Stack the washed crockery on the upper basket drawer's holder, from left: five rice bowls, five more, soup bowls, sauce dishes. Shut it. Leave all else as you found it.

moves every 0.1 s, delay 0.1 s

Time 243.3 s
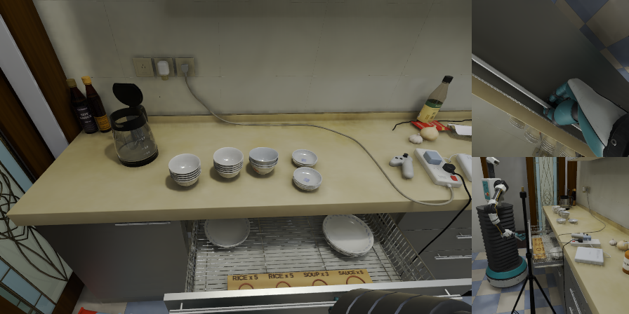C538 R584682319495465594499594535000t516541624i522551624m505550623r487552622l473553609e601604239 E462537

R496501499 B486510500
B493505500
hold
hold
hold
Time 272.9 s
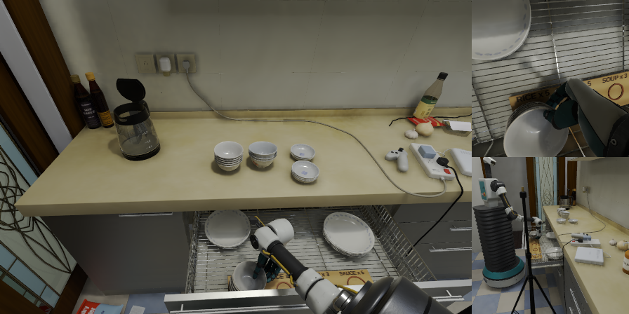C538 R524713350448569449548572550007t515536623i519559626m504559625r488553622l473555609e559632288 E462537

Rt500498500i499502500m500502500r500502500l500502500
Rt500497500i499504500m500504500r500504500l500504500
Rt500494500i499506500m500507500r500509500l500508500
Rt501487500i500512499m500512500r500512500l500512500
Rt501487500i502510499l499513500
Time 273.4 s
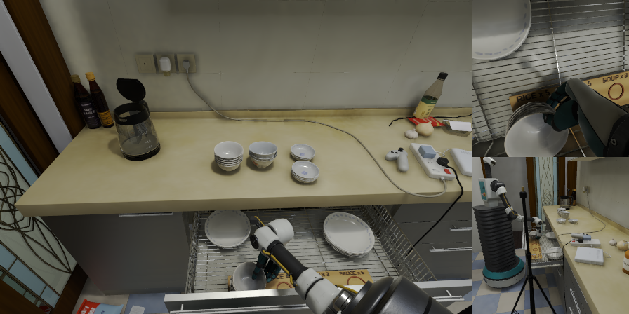C538 R524713350448569449548573549019t514530624i518565626m504564625r488559622l473561609e559632288 E462537

Rt501492500i502505499m500505500r500510500l500509500
Rt500499500i502500500l500506500
Rt500502501
hold
hold
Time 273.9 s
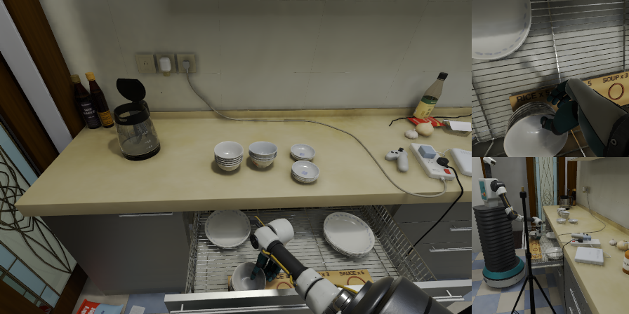C538 R524713350448569449548573549035t515521624i520572625m504572625r488571622l473573609e559632288 E462537

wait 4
Rt500506500i500496500m500496500r500495500l500495500
R501498500
Ri500496500m500496500r500495500l500495500
Rt500505500i500496500m500496500r500495500l500495500
Rt500505500i500496500m500496500r500495500l500495500
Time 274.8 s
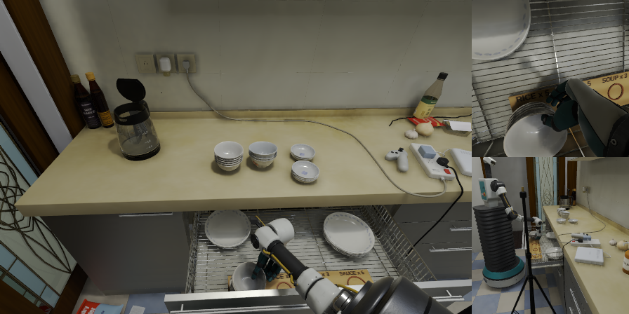C538 R524713350448569449548573549024t515528625i521567625m504567625r488566622l473568609e559632288 E462537

Ri500496500m500496500r500495500l500495500
Rt500499500i501496500m500496500r500495500l500495500
Ri501496500m500496500r500495500l500495500
Ri500496500m500496500r500495500l500494500
Ri499500500m500495500r500495500l500494500
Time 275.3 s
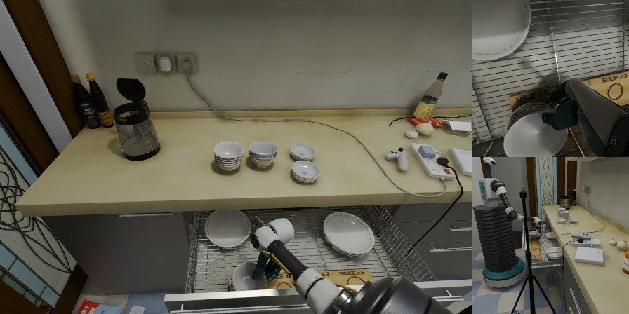C538 R524713350448569449548573549017t515529625i521561625m504561625r488557622l473559609e559632288 E462537

Ri500501500m500495500r500495500l500494500
Rt501511497i500495498m500499499r500499500l500500499
R499496499t502525491i500488496m501496497r500501500l500502500
R499494499t504535484i499481493m501492495l500503500
R500495498t504534483i499479491m501489494
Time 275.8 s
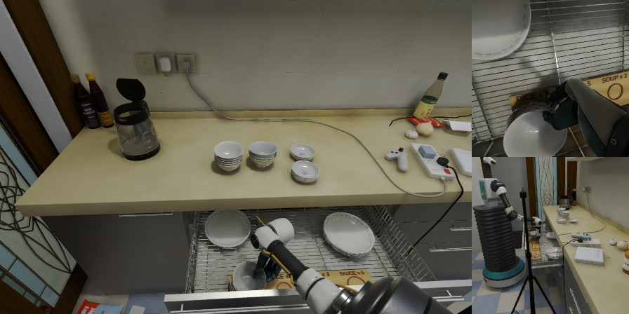C538 R524713350448569449548573549009t516536623i521560625m504560625r488555622l473557609e560632288 E462537

R501496498i498477490m500487494l500499500
R502497497r500499500
R502499497
R501501498t504533483i490482492m501486494
R500501499i489481491
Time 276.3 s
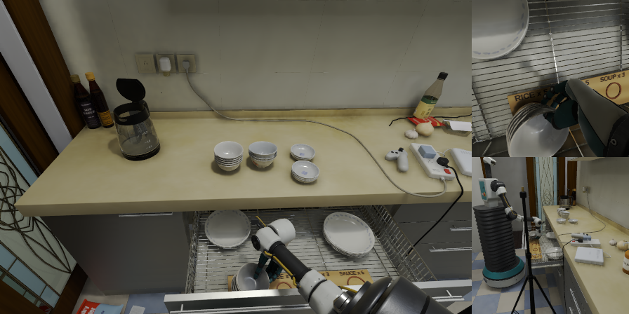C538 R525713349448569449548572550006t516536623i530556624m503559625r488555622l473556609e561632287 E462537

R499500499
R499500498t505533482i490480490
Rt505533483
hold
Ri501478490m502490495
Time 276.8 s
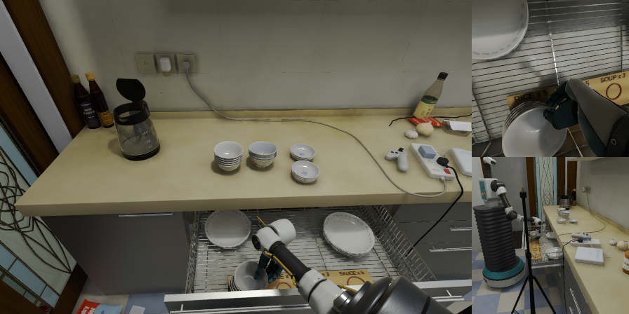C538 R525713349448569449548572550006t516536623i518559625m503556624r488554622l473556609e561632288 E462537

Rt504528488i503482493m501493497
Rt501511496i503493498m500498499
Rt499499500i501501500m499501500r500501500l500501500
Rt499498500i498503500m499503500r500503500l500503500
Rt500496500i498505500m500505500r500506500l500506500
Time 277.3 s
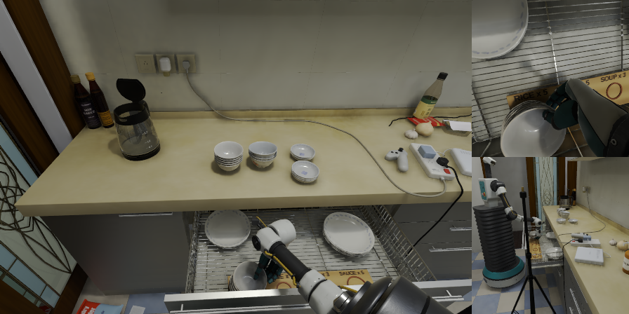C538 R525713349448569449548573549009t516534624i518560625m503557624r488555622l473557609e561632288 E462537

Rt500487500i500514500m500511501r500516500l500513500
Rt500486500i502513500m501515501l500514500
Rt499488500i503507500m501510501l500512500
Rt499497500i503500500r500505500
Rt500502500r500502500
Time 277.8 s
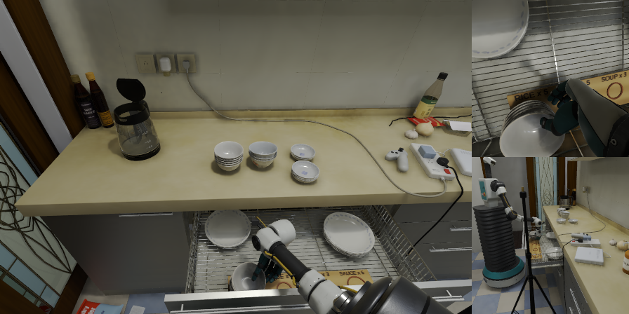C538 R525713349448569449548573549039t515518624i520573625m504572625r488571622l473574609e561632288 E462537

hold
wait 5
R500498501501500499500t500504500i501496500m500496500r500494500l500496500
hold
R500498501t500504500i500496500m500496500r500494500l500495500
Rt500503500i500496500m500496500r500494500l500495500
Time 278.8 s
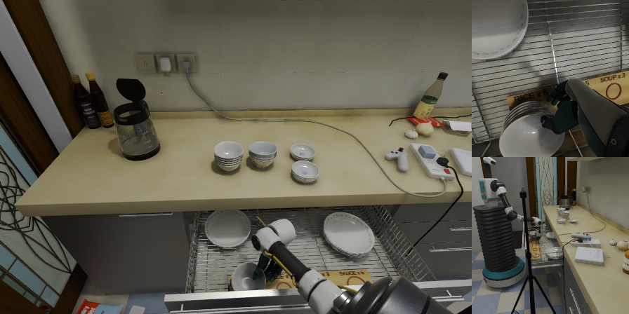C538 R526713350449569450548572550030t515524624i521569625m504569625r488568622l473572609e561632288 E462537

Rt500503500i500496500m500496500r500494500l500495500
R499498499i500496500m500496500r500494500l500495500
Rt500503500i500496500m500496500r500494500l500495500
Rt500503500i500496500m500496500r500494500l500495500
Rt500504500i500496500m500495500r500494500l500495500
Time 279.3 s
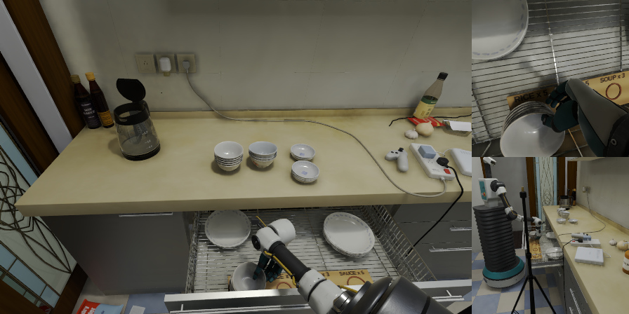C538 R525713350449569450548572550019t515528624i521563625m504563625r487558622l473564609e561632288 E462537

Rt500504500i500496500m500495500r500494500l500495500
Rt500499500i500496500m500495500l500495500
Ri500501500m500495500l500495500
R499497500i500501500m500495500l500495500
R499494499t500511497i499495498m500499499r500501500l500498500
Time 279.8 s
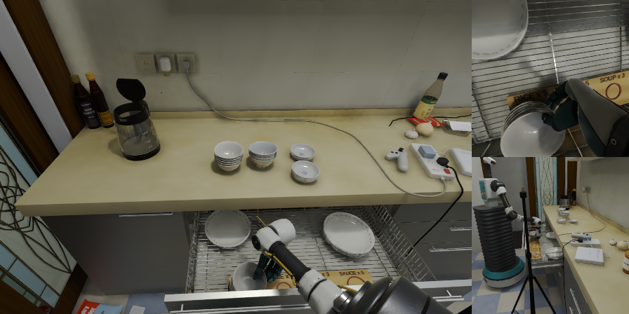C538 R526713350449569450548572550014t515529624i521560626m504557626r487552622l473557609e561632288 E462537

R500494498t502525492i499487496m500496497
R501497497t504535485i499480492m501492495
R500498497t504534483i499478490m501488493
R500499497t503532484i498476489m501485492r500499500l500499500
R499501497t503532483i498480491m500487494
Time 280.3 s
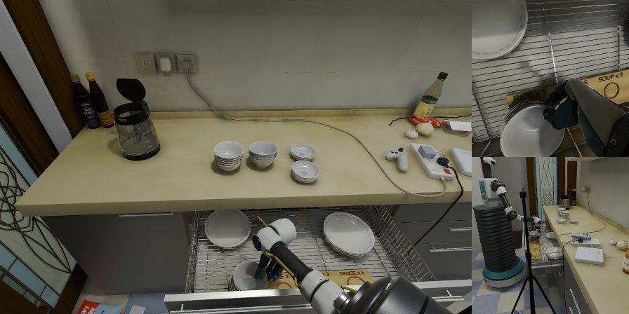C538 R526712349449570450549572550003t517539622i522557625m505557625r487552622l473554609e562632287 E462537

R499502498
R498502498i497481492
Rt505532483i498480491r501495497
Rt504530484i499478490m502487494r501495498
Rr501496498
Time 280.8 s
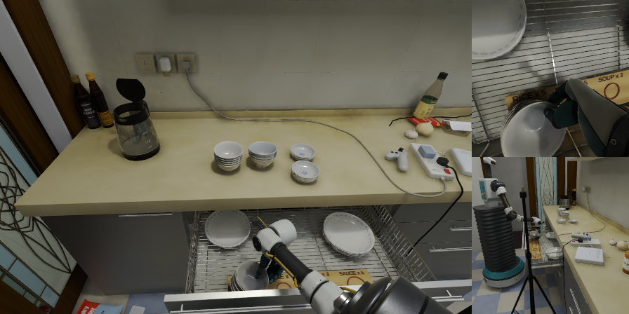C538 R526713349449570450549571550002t517540622i522557625m503557625r488550621l473553609e562632287 E462537

Rt503531483m501488494r500499499
R499498500500500500500r500501500
Ri500477489
Rm501490495r500499500
R499499499r500498499
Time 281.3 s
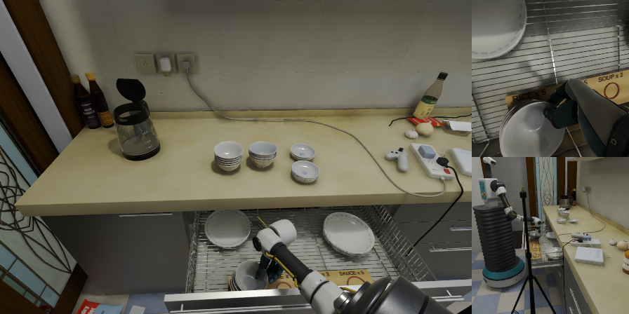C538 R526713349449570450549571550002t517539623i522558626m504555625r488549620l473553609e562632287 E462537

hold
R499498499500500500500
R499498500
hold
hold
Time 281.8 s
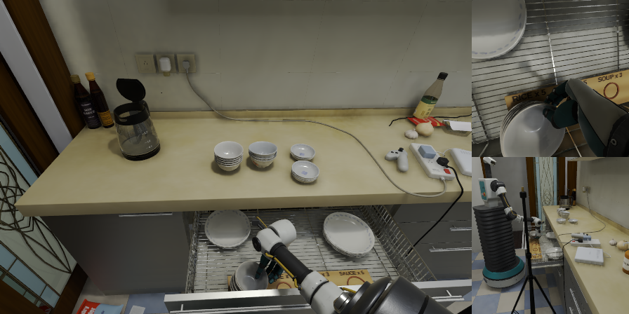C538 R526713349450571450549571550002t518539623i524557626m505555625r488548620l473553609e562632287 E462537

Rt501527487i496481492m500493497r500499500
Rt500511496i498493497m500497499r500499500
Rt500499500i501501500m500501500r500501500l500501500
Rt500497500i501503500m500503500r500504500l500503500
Rt500496499i501504500m500505500r500506500l500506500
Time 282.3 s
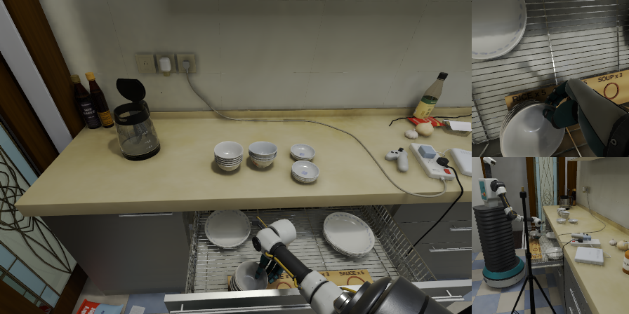C538 R526713349449570450549571550005t518537623i523559626m505556625r488547620l473554609e562632287 E462537

R500499499t499488500i500512499m500511500r500517501l500516500
Rt498486500i499511499m500514500l500512500
Rt497487501i498507500m500509500
Rt498494501i498501500r500508501l500505500
Rt499501501m499500500
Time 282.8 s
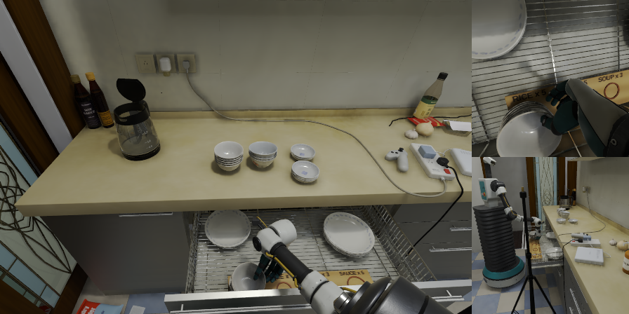C538 R526713349449570450549571550033t516522623i522571625m505570625r488565621l473568609e562632287 E462537

Rt500504500
Rt500504500
hold
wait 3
R500498500t500488500i500511500m500512500r500512500l499512500
R500497501500500501500i500512500l499513500
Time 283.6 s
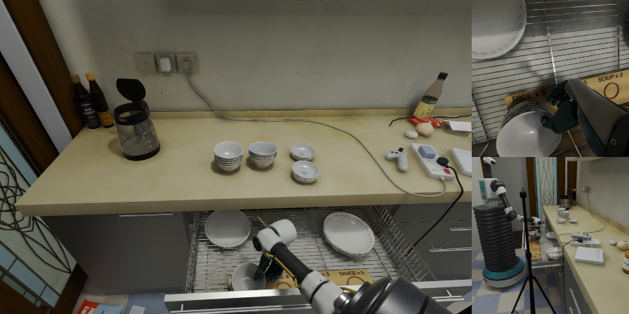C538 R527713349449570450549571550031t515524624i521570625m504570625r488570622l473572610e562632287 E462537

R501493502r500510500
R502487502m500504500r500504500
R502476502t500498500
R501467501
R500458500
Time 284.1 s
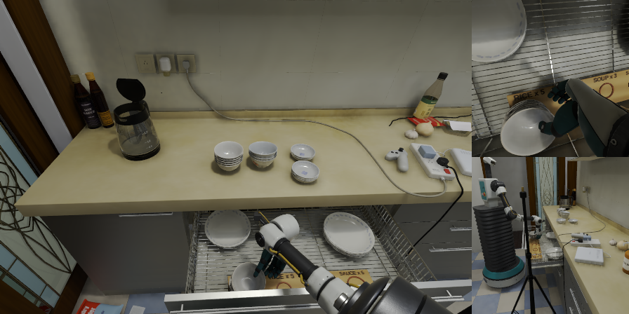C538 R527706350449570450548571550055t515512624i521582625m504582625r488583622l472585610e566630287 E462537

R502456499499501500500
R510468500498505500500
R520487499497510501500
R529503500497515501500
R534511501498517501500
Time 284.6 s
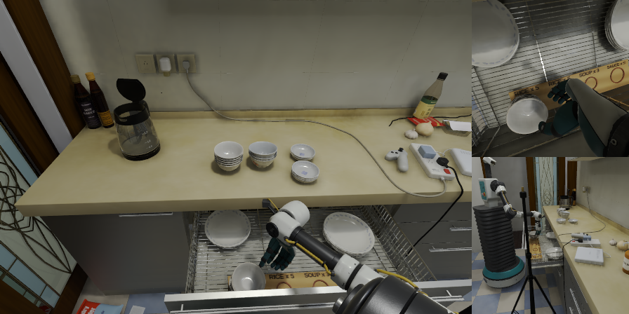C538 R533692350444569454553573544056t515511624i521582625m504583625r488583622l472585610e580621289 E462537

R536514501498519500500
R537514502499519500500
R537513503500518500500
R539512505500518499500
R540511506501518498500
